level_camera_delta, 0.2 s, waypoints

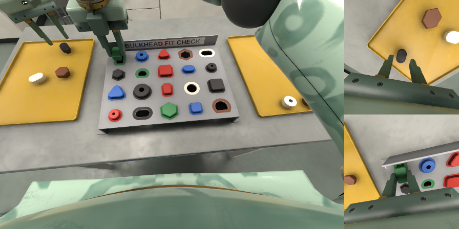R -161 279 326, -1 100 -1, 99 1 10, 26. L -375 298 408, -1 100 -1, -80 -1 -60, 41. Base. Head -2 66. Camera 357, 0 91 41, 100 0 0

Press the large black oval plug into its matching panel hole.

R500502501500500500474 L500505501
